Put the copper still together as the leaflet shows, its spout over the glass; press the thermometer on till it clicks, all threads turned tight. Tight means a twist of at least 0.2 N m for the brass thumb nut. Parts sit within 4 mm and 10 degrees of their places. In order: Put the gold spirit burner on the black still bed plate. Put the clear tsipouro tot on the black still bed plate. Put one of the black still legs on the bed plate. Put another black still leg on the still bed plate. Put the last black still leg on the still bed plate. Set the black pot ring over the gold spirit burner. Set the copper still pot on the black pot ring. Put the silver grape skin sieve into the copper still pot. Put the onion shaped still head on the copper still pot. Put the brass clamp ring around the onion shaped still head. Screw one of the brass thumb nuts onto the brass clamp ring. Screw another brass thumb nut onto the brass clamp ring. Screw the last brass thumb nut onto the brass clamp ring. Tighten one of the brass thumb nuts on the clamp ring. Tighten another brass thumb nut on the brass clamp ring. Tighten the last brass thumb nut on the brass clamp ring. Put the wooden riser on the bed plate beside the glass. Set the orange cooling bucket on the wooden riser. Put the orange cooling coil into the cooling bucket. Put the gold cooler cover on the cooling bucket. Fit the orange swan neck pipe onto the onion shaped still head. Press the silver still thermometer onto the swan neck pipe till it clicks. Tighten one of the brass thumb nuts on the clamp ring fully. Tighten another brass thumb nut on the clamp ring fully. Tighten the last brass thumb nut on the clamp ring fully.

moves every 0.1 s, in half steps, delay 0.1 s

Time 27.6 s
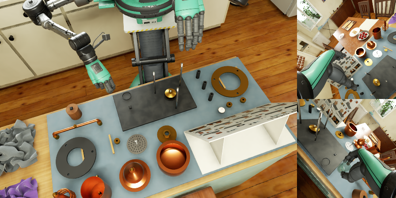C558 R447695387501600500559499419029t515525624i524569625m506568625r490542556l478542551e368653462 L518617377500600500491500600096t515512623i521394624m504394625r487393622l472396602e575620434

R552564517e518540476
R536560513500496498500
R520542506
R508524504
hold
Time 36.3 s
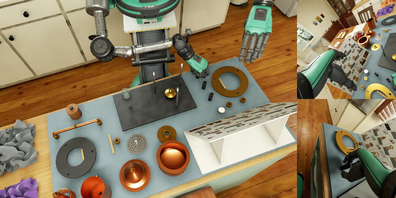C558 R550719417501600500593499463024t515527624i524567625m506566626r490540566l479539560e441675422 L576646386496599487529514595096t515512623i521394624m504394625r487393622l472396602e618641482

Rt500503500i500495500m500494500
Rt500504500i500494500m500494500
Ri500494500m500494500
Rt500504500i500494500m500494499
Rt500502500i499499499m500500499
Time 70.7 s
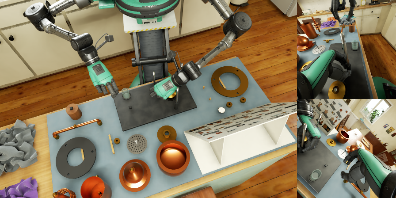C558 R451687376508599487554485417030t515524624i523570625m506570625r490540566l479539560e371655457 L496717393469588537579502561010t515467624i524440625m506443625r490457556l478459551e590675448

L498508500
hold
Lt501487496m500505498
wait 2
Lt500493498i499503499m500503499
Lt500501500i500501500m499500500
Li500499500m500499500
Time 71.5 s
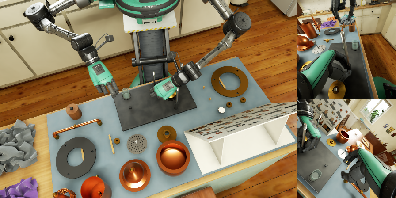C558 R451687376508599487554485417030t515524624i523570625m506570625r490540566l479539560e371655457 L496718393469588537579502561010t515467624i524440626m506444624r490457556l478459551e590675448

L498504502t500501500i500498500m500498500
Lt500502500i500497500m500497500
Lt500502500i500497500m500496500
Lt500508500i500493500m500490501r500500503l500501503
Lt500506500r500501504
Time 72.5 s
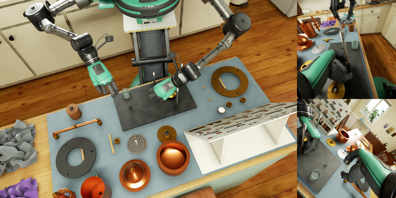C558 R451687376508599487554485417030t515524624i523570625m506570625r490540566l479539560e371655457 L496718393469587537579502561030t515476624i524431626m506431625r490458563l478460557e590676448

hold
Ll501500501
Lr500501501l501500501
hold
L504496496l500500501
L510488488
L518472478
L525452470
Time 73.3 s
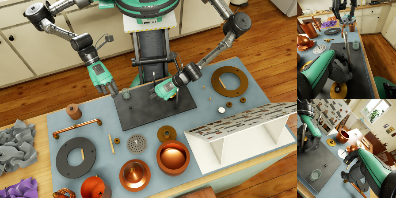C558 R451687376508599487554485417030t515524624i523570625m506570625r490540566l479539560e371655457 L498716392469587537579502561030t515476624i524431626m506431625r490460566l479461559e590675448

L523430472
L514410482e504460482
L516392480e506452480
L514386484e500454480
L508392492e496458480
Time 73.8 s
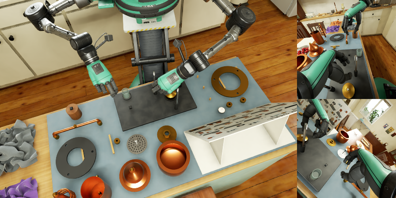C558 R451687376508599487554485417030t515524624i523570625m506570625r490540566l479539560e370655457 L501694387469588536579502562030t515476624i524431626m506431625r490460566l479461560e592667445

L500400500
L498418504502502500500
L498442504
L500470502
L500488500
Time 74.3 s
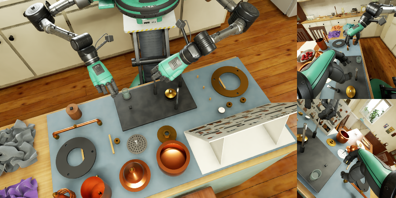C558 R451687376508599487554485417030t515524624i523570625m506570625r490540566l479539560e371655457 L502673386469588537579502561030t515476624i524431626m506431625r490460566l479461560e591658441

hold
hold
L500500500
B500498501
B500493502
B501486504
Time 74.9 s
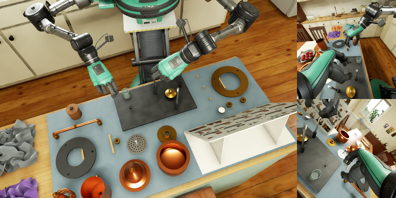C558 R451687376508599487554485417030t515524624i523570625m506570625r490540566l479539560e370655457 L502672386469587538579502561030t515476624i524431626m506431625r490460566l479461560e590657441

B502478507
B502470510
B503464512
B503458513
B504453515
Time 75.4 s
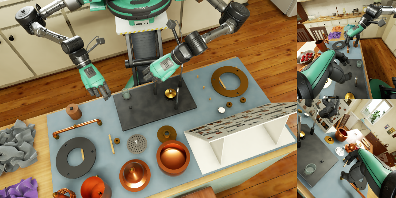C558 R442687372508599488557485419030t515524624i523570625m506570625r490540566l479539560e359655451 L492672384468587537577502563030t515476624i524431626m506431625r490460566l479461560e579657441

B504448516
B505445518
B505442519
B505441519
B505440519
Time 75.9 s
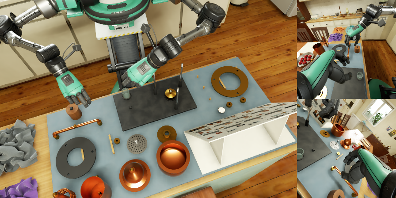C558 R422687364509599488562485423030t515524624i523570625m506570625r490540566l479539560e334655437 L471672380466587534573502568030t515476624i524431626m506431625r490460566l479461560e554657442

B505440519
B504441519
B504443518
B504446517
B504451516
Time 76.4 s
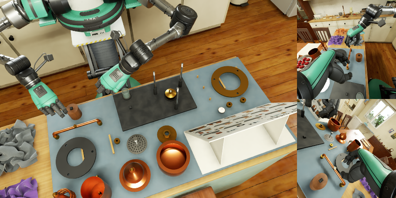C558 R399687354510599489567485427030t515524624i523570625m506570625r490540566l479539560e306655420 L447672372463587532568502573030t515476624i524431626m506431625r490460566l479461560e526657441

B504456514
B503461512
B502468510
B502475508
B502482506
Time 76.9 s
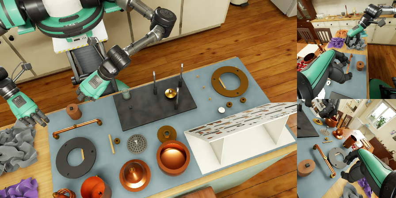C558 R384687345510599490571485431030t515524624i523570625m506570625r490540566l479539560e288655407 L431672366462587530564501577030t515476624i524431626m506431625r490460566l479461560e506657438

B501489504
hold
hold
hold
hold
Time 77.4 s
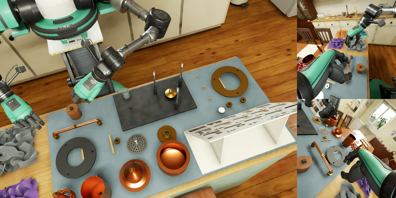C558 R381687343510599490572485432030t515524624i523570625m506570625r490540566l479539560e284655403 L428672364462587530563502577030t515476624i524431626m506431625r490460566l479461560e502657438

hold
hold
Lt500502501i499497501m500501499
Lt500511502i498487502m499512491
Lt500523501i496474501m499524473
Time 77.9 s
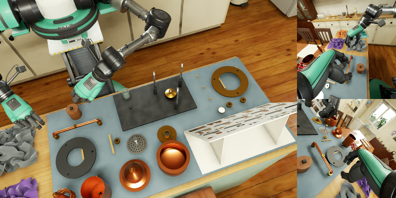C558 R381687343510599490572485432030t515524624i523570625m506570625r490540566l479539560e284655403 L428672365461587530563502577031t515476624i524430626m506431625r490460566l479461560e502657438

Lt500530499i495470498m500522460
Lt501526497i494477496m501512462
Li495489497m501501478
Lt500506498m501500490
Lm500500496
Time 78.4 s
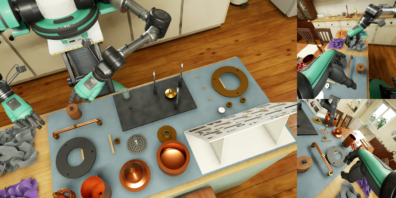C558 R381687343510599490572485432030t515524624i523570625m506570625r490540566l479539560e284655403 L428672365461587530563502577070t515510624i517395624m506456578r490460566l479461560e502657438

hold
hold
Rt500499501i500502501m500499500
Rt500490502i499512502m499489494
Rt500477502i496524502m499479477
Rt500469499i494530498m500476459
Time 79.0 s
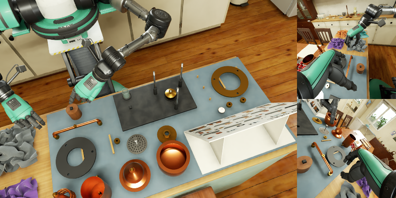C558 R381687343510599490572485432033t515522625i523573626m506567624r490540566l479539560e284655403 L428672365461587530563502577072t515512623i516395624m506456574r490460566l479461560e502657438

Rt500473497i496523496m499486461
Rm500495477
Ri497507497m501500489
Rm501500495
hold
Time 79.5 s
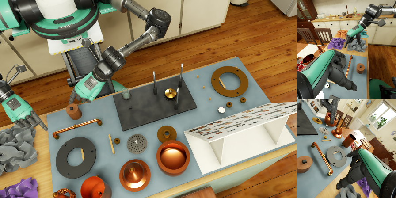C558 R381687343510599490572485432069t515488623i518602625m505544578r490540566l479539560e284655403 L428672365461587530563502577072t515512623i516395624m506456574r490460566l479461560e502657438

hold
hold
hold
R502504494500496500500t500502500i499499500
R506512486500488502500t500507501i499494500 L500500500t500492502i499507502
R510522476502480504500t500512501i500490500 L496508494498498496500t500486502i499513502
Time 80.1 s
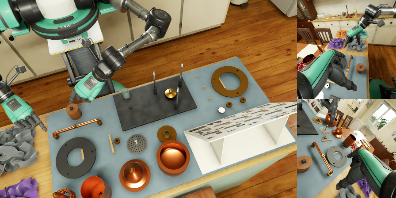C558 R381688342510599490573485434067t515489623i515599626m506544575r490540566l479539560e284655403 L428672365461587530563502577072t515512623i516395624m506456574r490460566l479461560e502657438

R515528466502472504500t500514500 L492520484496496492500t500485500i499515499
R519534458502466504500t500513494 L487538472492492486500t500488495i500511495
R521538454502464504500t500513487i500494490 L481554460488488480500t500490490i500509489
R519540454502462506500t500505493i500491485 L473564451484486476500i500504492
R519540454500462506500t500503494i500496492 L471572447485486472500i500504493
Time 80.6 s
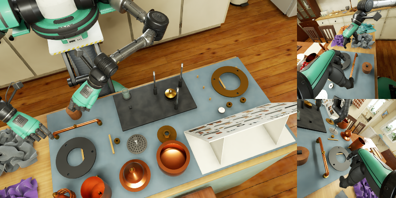C558 R386697332508600495590490457039t515510616i515585621m506544575r490540566l479539560e293662396 L425682357471593521558499582040t515491618i515416618m506456574r490460566l479461560e499658435

R519538454500462506500t500502496i500499495 L471576445485486470500t500497496i500501499
R519538454500462506500t500508495i500497502m500500499r500500499l500500499 L471574445483484472500t500490498i501510499m500500498r500500499l500500499
R519538454502464506500t500501497i500498497r499500500l501500500 L471574445483484472500t500498496i500501497m501500500r500500501l501500500
R519538454502464506500t500504499i500495499r500500499l500500499 L471574445483484472500t500492499i501508498m500500499r500500499l500500499e449502463
R519536456500466504500t500508499i501490498m500500497r500500497l500501498 L473570449483486472500t501485497i502515495m500500497r500500497l500500497
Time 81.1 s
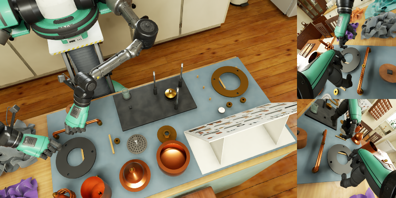C558 R391708320504600499600496491032t515515610i515580613m506544574r490540566l479539559e311667386 L418703342496600505546497589030t515484612i515422613m506456574r490460566l479461559e488659426

R517532462500468504500t500498500i500501499m500500501r500500501l500500501 L477562456484488476500t500499500i500501499m499500500r500500499l500501500
R511524472500476504500m500500501 L483546468488490482500t500508498i499491499m500500502r500500501l500500501
R506514482498486504500i499507499r500500502l500500501 L488528480492494488500t500512499
R502506492498494502500 L494512492
Lr500500501
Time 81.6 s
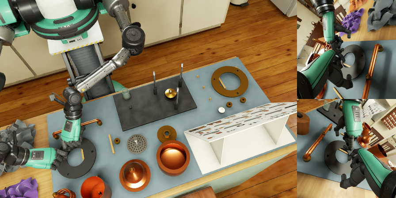C558 R395715312501600500599499514033t515513610i515580612m506544574r490540566l478539560e332665379 L413715332513599496538499592033t515486610i515420611m506456574r490460565l478461559e476661419

Rl501500500
hold
L500500500500498500500
hold
hold
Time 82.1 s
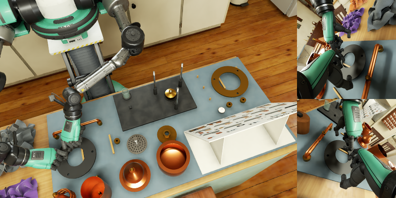C558 R395715312501600500599499514034t515513610i515581611m506544574r490540566l479539559e333665379 L413716332513599495538499593034t515487610i515419611m506456575r490460566l478461559e475661418

R500510504 L502508504502500498500
R502522506 L502520508504500498500
R502538506500502498500 L502534510504500498500
R502548506 L502544506
R502546504 L502546504502498500500
